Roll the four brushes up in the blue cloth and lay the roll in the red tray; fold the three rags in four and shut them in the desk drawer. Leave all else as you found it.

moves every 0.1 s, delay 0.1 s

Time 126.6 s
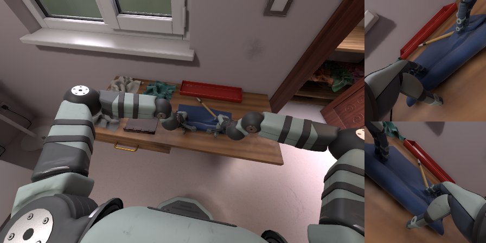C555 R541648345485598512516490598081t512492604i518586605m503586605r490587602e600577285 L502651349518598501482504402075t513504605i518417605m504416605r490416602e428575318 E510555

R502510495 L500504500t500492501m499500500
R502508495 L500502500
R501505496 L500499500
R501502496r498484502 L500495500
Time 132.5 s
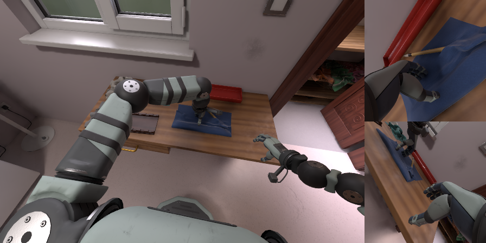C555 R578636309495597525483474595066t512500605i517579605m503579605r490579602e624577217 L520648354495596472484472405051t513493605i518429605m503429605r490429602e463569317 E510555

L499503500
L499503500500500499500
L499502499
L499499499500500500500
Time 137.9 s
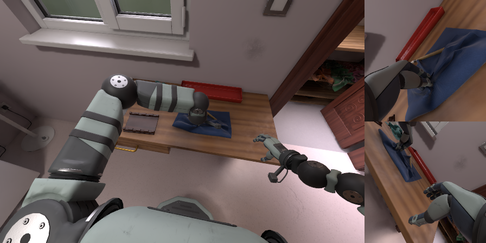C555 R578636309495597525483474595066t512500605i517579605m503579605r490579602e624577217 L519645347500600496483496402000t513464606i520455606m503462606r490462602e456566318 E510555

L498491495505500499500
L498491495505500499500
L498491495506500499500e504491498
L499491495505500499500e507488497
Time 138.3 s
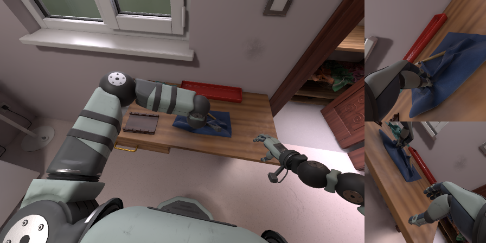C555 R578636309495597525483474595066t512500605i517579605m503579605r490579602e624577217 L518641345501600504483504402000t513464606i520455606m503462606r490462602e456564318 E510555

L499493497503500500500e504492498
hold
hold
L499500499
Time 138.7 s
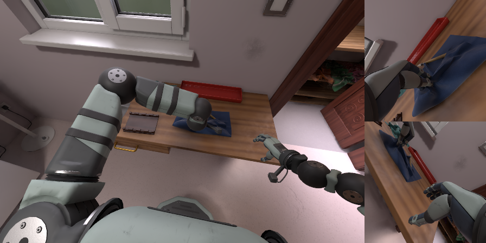C555 R578636309495597526483474595066t512500605i517579605m503579605r490579602e624577217 L518639345502600508483508402000t513464605i520455606m503462606r490462602e458561318 E510555

hold
hold
hold
hold
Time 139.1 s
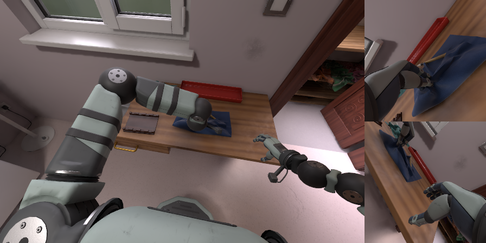C555 R578636309495597525483474595066t512500605i517579605m503579605r490579602e624577217 L518639344501600508483508402000t513464605i520455606m503462606r490462602e458561317 E510555

hold
hold
hold
hold
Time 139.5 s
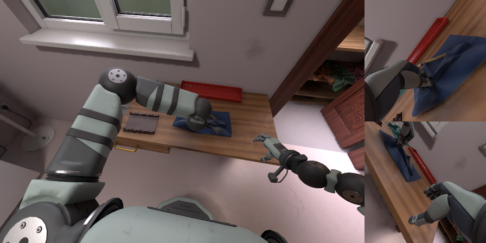C555 R578636309495597525483474595066t512500605i517579605m503579605r490579602e624577217 L518639344501600508483508402000t513464605i520455606m503462606r490462602e458561317 E510555

hold
hold
hold
hold
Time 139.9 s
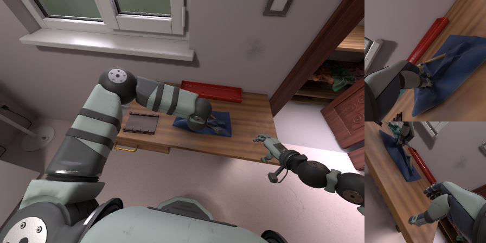C555 R578636309495597525483474595066t512500605i517579605m503579605r490579602e624577217 L518639344501600508483508402000t513464605i520455606m503462606r490462602e458561317 E510555

hold
hold
hold
hold
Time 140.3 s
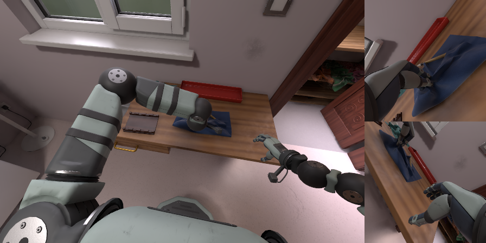C555 R578636309495597525483474595066t512500605i517579605m503579605r490579602e624577217 L518639344501600508483508402000t513464605i520455606m503462606r490462602e458561317 E510555

L498494496502502498500
L498490493503503497500e496488498
L497488492503503497500e496485497
L497489492503504497500e496486497
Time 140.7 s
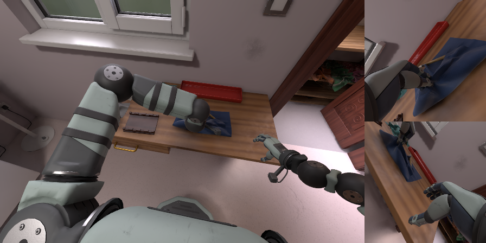C555 R578636309495597525483474595066t512500605i517579605m503579605r490579602e624577217 L518637343504599511480511403000t513464605i520455606m503462606r490462602e457558317 E510555

L497491492503504497500e494492499
L497494491503504497500
L497496491503504497500
L497498491503504497500
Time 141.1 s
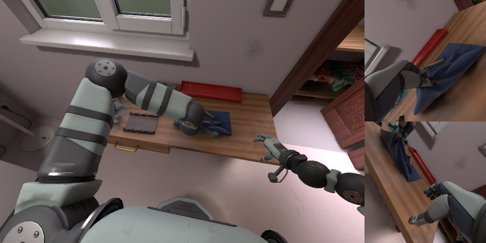C555 R578636309495597525483474595066t512500605i517579605m503579605r490579602e624577217 L517634340509598515475517405000t513464605i520455606m502462606r490462602e454554316 E510555

L497500490503504497500
L497500489503504496500
L497500488503504496500
L496501488503504496500
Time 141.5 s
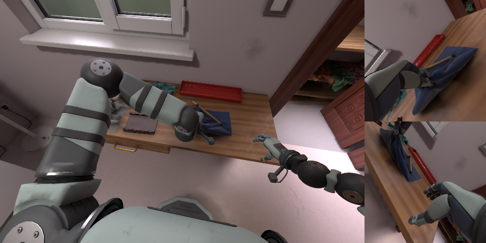C555 R578636309495597525483474595066t512500605i517579605m503579605r490579602e624577217 L517634336515597518470522407000t513464605i520455606m502462606r490462602e451554317 E510555

L496501488503504497500
L497502487503504497500
L497502487503504496500
L496503487503504496500
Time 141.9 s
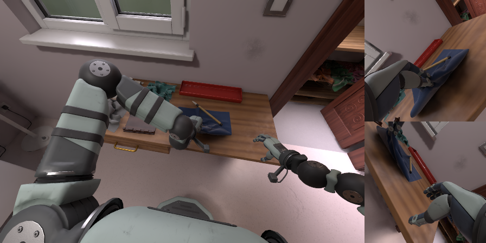C555 R578636309495597525483474595066t512500605i517579605m503579605r490579602e624577217 L516635331521595522466528410000t513464605i520455606m502462606r490462602e450555317 E510555

hold
L499500496
L500499498
hold
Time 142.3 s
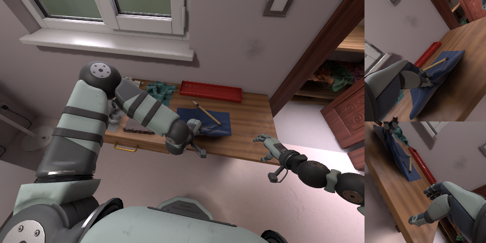C555 R579636309495597525483474595066t512500605i517579605m503579605r490579602e624577217 L516635328524594523464531412000t513464605i520455606m502462606r490462602e449557317 E510555

hold
hold
hold
R495495507499494499500m500499500 L498501497499503500500
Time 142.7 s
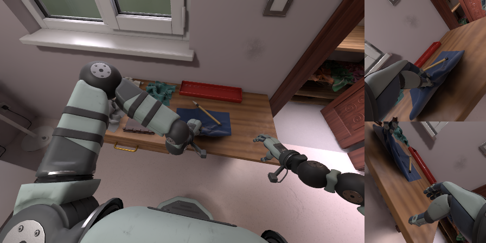C555 R578636309495597525483474595066t512500605i517579605m503579605r490579602e624577217 L516635328524594523464531412000t513464605i520455606m502462606r490462602e449557317 E510555

R491490514497487498500t500503500i500496500m500495500r500496500 L497502496498506501500e475505501
R489489517496485498500t500506500i500493500m500492500r500492500 L496502495498508501500
R488490517496485498500t500509500i500491500m500495500r500494500 L496501495498508501500
R488490516496485497500t500503500i500496500m500495500r500495500 L497501495498508501500
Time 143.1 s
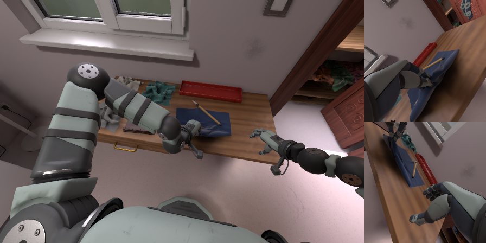C555 R575633315493598520467479592056t512504605i517573605m503573605r490573602e625575224 L515636327525595519456528414000t513464605i520455606m502462606r490462602e441558317 E510555

R487491515496484497500t500503500i500496500m500496500r500496500 L498502494498508501500
R486493515496485498500t500503500 L497502494498508501500
R485494516497485498500 L497502495497508501500
R485496515497485498500t500501500i500498500m500499500 L497502495497508502500
